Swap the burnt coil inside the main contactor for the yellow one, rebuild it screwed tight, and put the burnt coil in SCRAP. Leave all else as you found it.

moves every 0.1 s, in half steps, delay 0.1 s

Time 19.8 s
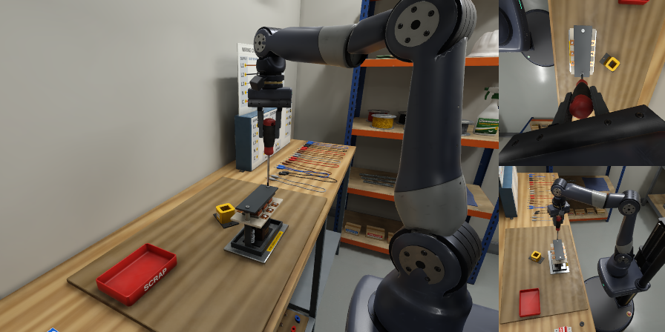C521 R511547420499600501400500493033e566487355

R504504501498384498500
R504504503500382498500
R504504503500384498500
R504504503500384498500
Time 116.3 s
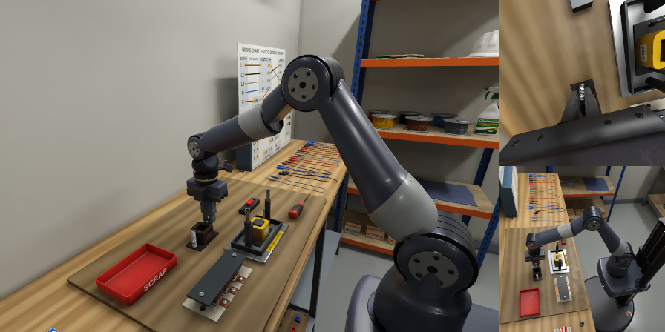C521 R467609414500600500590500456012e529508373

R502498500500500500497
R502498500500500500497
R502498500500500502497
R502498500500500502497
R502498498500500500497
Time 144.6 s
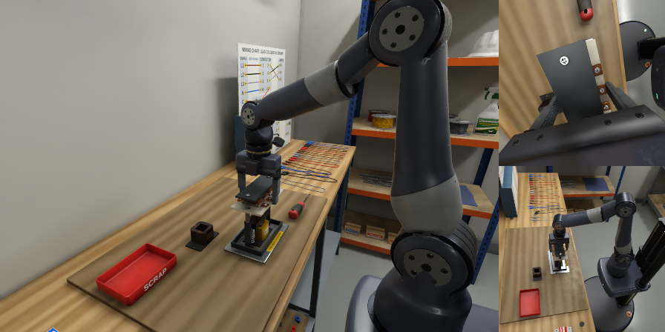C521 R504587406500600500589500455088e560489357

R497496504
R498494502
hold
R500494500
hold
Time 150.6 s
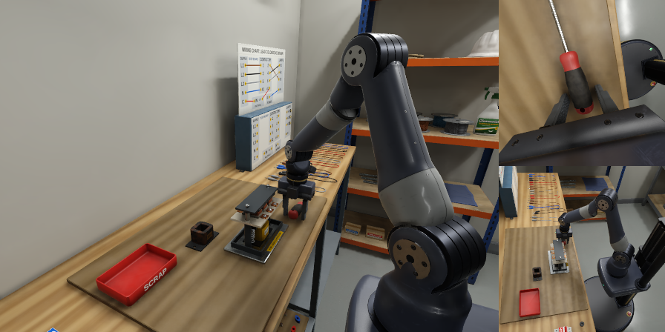C521 R535620436499600500589501453052e559499383

hold
R502498500500500500460
R502498500500500500460
R500500500500500500460
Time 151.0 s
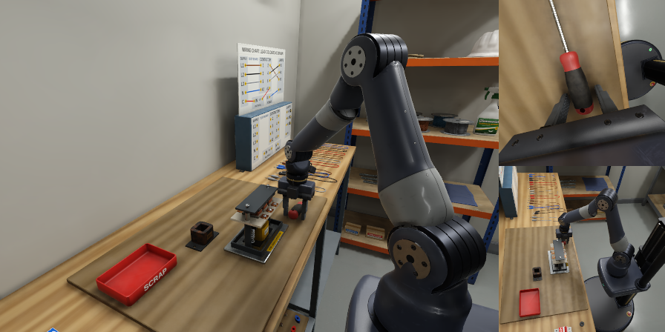C521 R535620436500600500589500454041e559499383

R500500498500500500460
hold
hold
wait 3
R496474501489504506500
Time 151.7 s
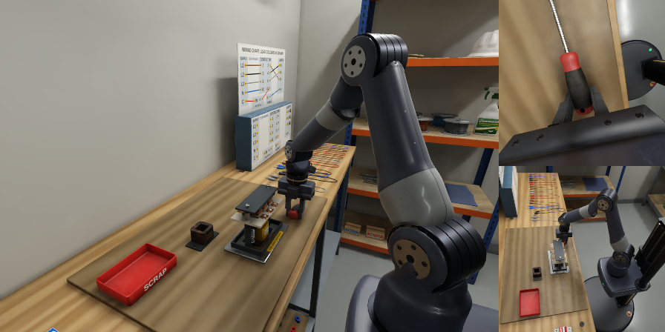C521 R535620436500600500589500454033e559499383

R488446502477510514500
R470414511463524526500
R454392519449540536500
R453386527443552549500
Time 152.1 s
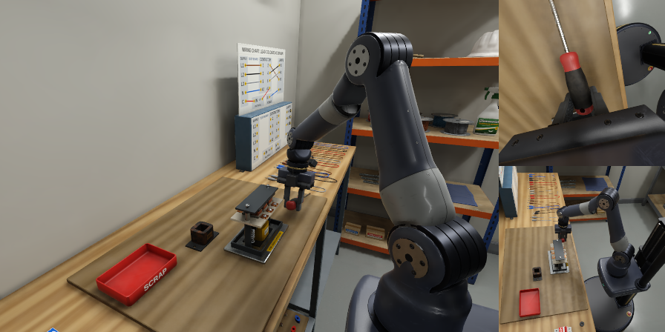C521 R530606437484597480581501442033e563499386

R464388533443558559500
R487398538448560568500
R513412543455558576500
R544436540462550579500
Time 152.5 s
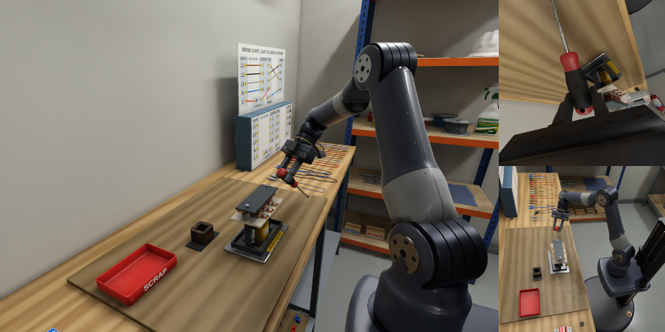C521 R525583445433564463549501413033e575503394

R570456532469538578500
R575474525476526569500
R566488515485518554500
R543502507492510533500
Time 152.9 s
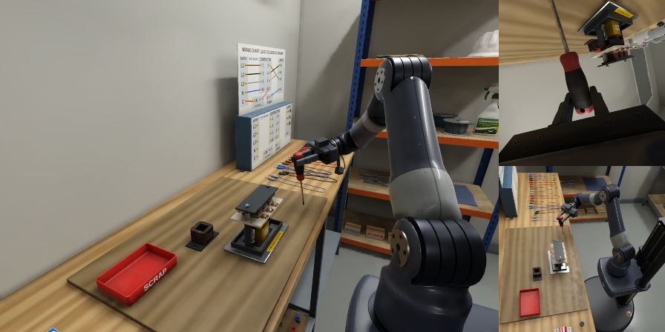C521 R537575451405517474526500403033e586510402

R520514501496504513500
R506518501501500496500
R504520499503500480500
R506528501510500451500
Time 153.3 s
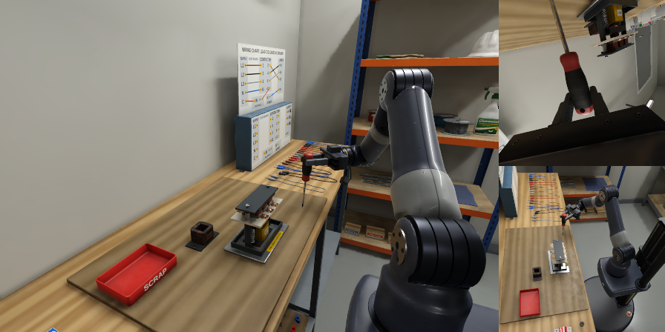C521 R543576452402503478522500402033e591514405

R512532502514500427500
R512534504519500414500
R508532503521502412500
R506530503521502410500
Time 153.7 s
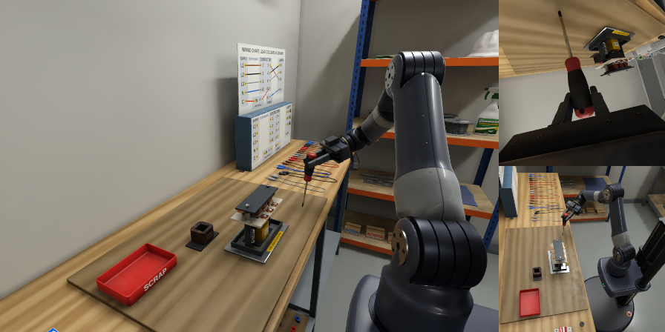C521 R546579452417552481522499402033e585501391

R508528503521500412500
R510526504519500412500
R512522504519500414500
R512518504516500432500
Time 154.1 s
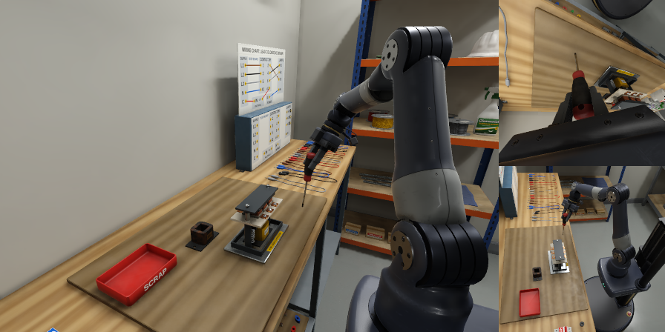C521 R547582453463592491522499402032e575495380

R510514504512500451500
R506514503509500473500
R502512502
hold
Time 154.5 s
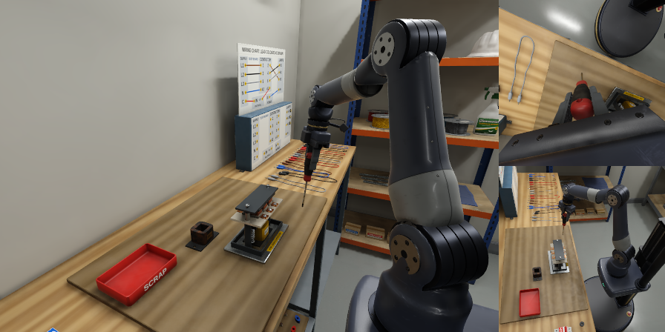C521 R549582453490599497522499402032e571494378

hold
hold
R502500502
R500486500503498496500
R486470487503486496500
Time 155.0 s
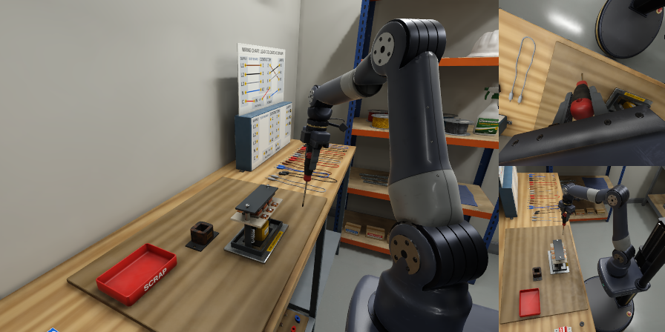C521 R549581453491600498522500403031e571494377

R468456472502470498500
R449436455503450496500
R433420440501434496500
R424410432503426496500
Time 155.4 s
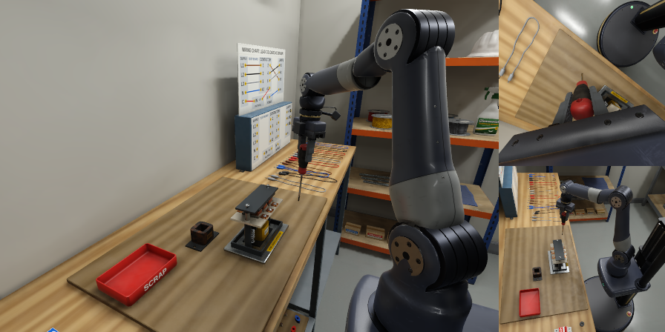C521 R538568444495600497555500416031e569490368

R422410430503424496500
R424410432503424496500
R422410434504424499500
R431420442504432501500
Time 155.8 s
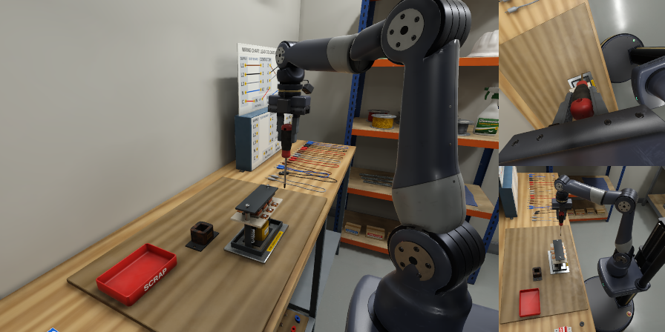C521 R521548429499600498592500460031e567488359

R440430449502442500500
R458452462502458500500
R475472478502474500500
R489486490
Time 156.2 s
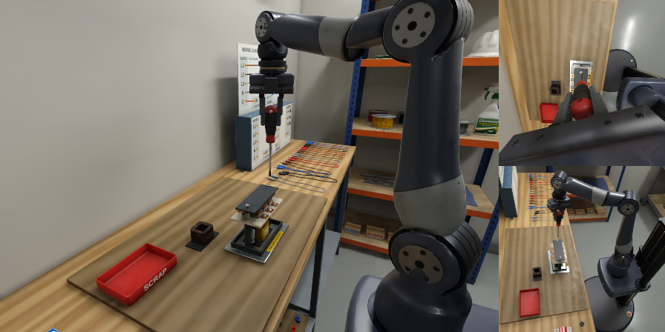C521 R511537420500600500600500493031e565488356

R496494499500498500500
hold
hold
R502500498
hold
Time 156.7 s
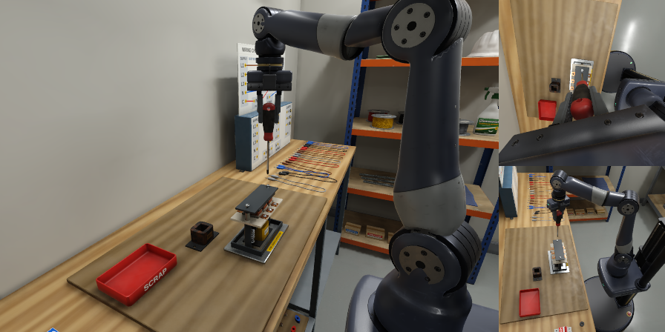C521 R511536420500600500600500494031e565488356

hold
hold
R502514502
R503530505
R503534505
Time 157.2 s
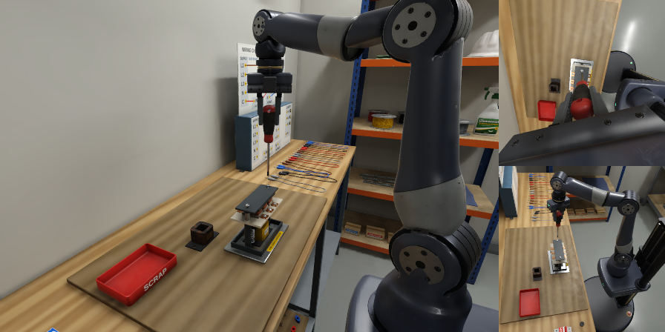C521 R511540421500600500600500494031e565488356

R504532503
R502528500
R502522500500508500500
R502512500500548500500
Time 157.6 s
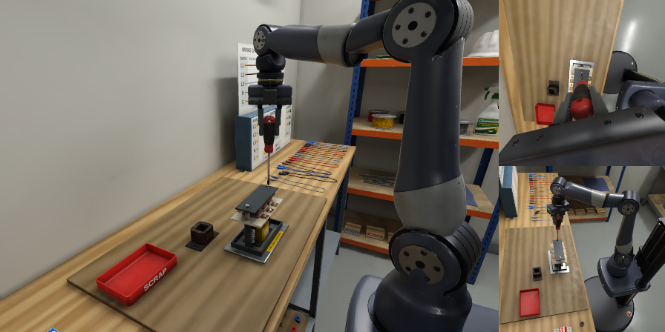C521 R511546421500600500600500492031e565488356

R502508500500592500500
R500508500498610500500
R500506500498614500500
R500506500498618500500
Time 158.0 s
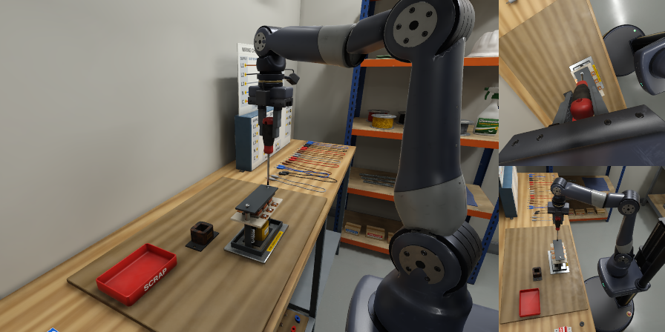C521 R511546421499600500567500426031e565488356

R502506498500618500500
R500506498500616500500
R500506500498618500500
R500506500498616500500
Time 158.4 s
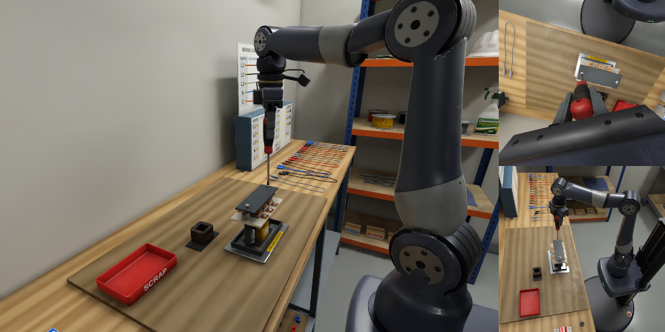C521 R511546421500600501495501400031e566487355

R500506500500610500500
R500506500500586500500
R502506500500554500500
R502506500500542500500
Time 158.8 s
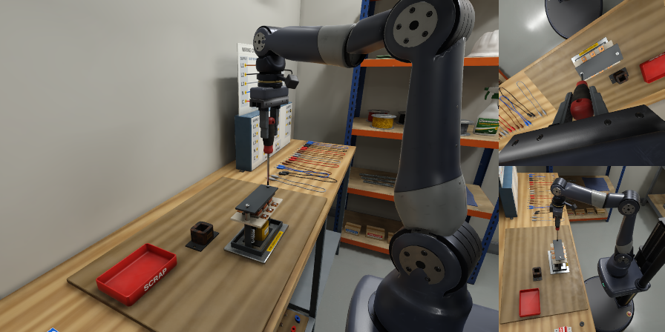C521 R511546421500600501429500429031e566488356

R500506500500540500500
R500506500500538500500
R500506500500544500500
R500506500500570500500
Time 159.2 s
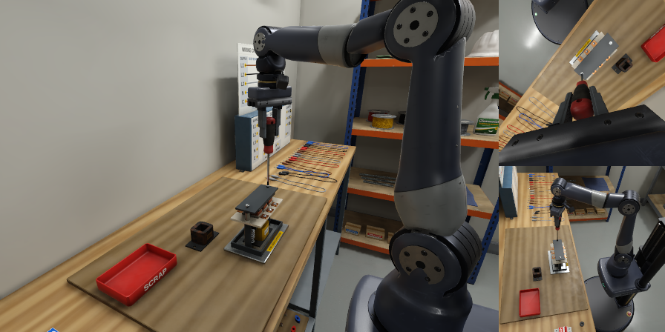C521 R511546421500600501411500454031e566488356

R500506500500600500500
R500506500500614500500
R502506502500614500500
R502506502500616500500
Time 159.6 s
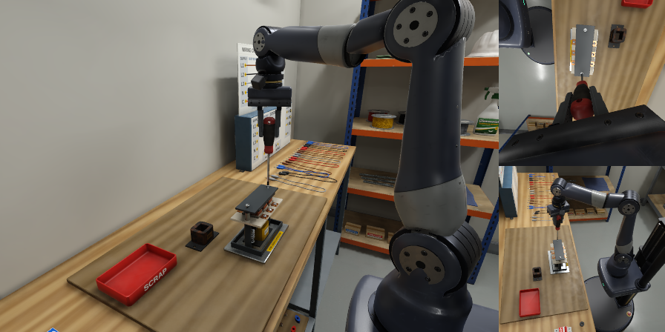C521 R511546421500600500405500531031e565488356

R502506500500618500500
R500506500500618500500
R500504500500608500500
R500496500500568500500
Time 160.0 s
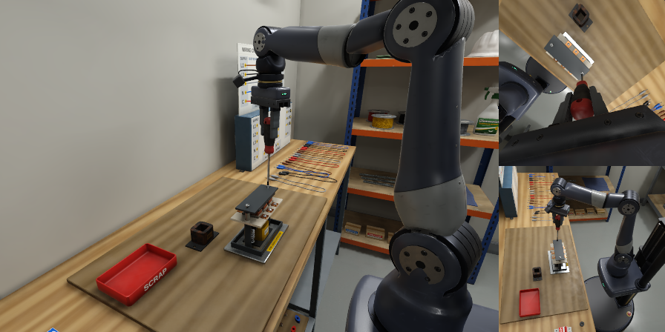C521 R511546421500600500461500592031e565488356

R502488500500518500500
R502488500500456500500
R500494500500408500500
R500498500500388500500
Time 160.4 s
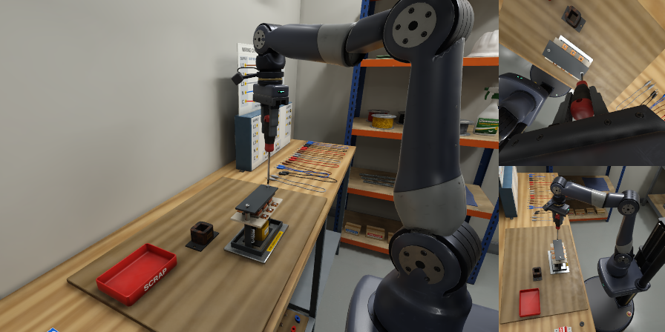C521 R511545421500600500448500585031e565488356

R502498500500392500500
R502498500500418500500
R502500498500448500500
R500500498500460500500
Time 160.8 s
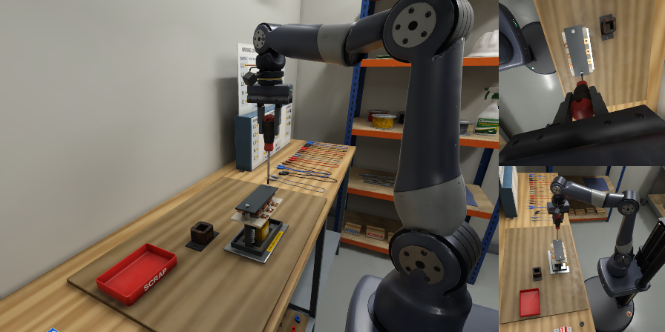C521 R511545421500600500404500529031e565488356

R500498500500460500500
R500498500500462500500
R502500500500458500500
R502500500500430500500
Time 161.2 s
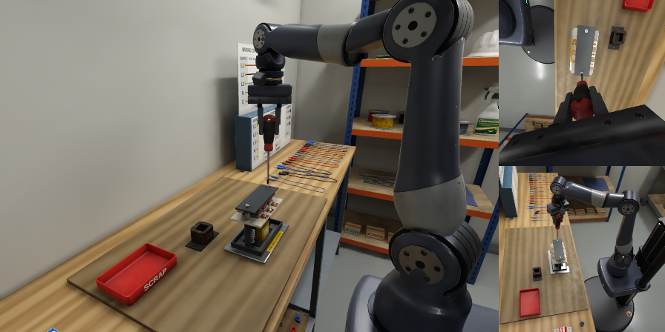C521 R511545421500600500400500498031e565488356

R502498500500402500500
R502498498500388500500
R502498498500384500500
R502500500500386500500
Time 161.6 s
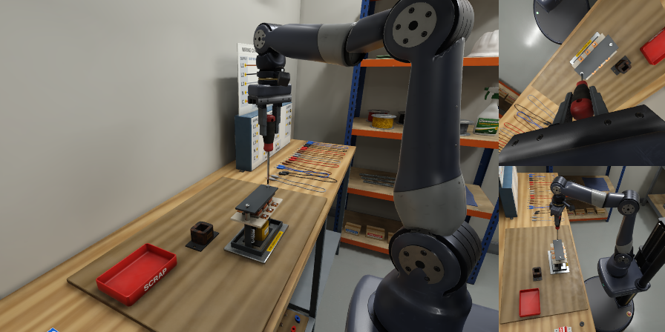C521 R511544421500600500424500435031e566488356

R500500500500384500500
R500500500500384500500
R502498500502386500500
R502498500502384500500
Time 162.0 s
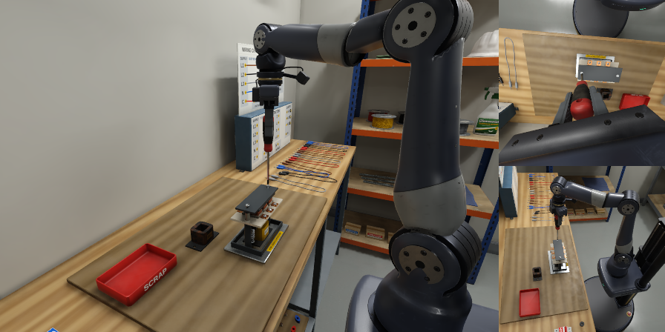C521 R511545421500600500512500401031e566488356

R502498500500384500500
R500500500500384500500
R500500500500384500500
R500498500500386500500
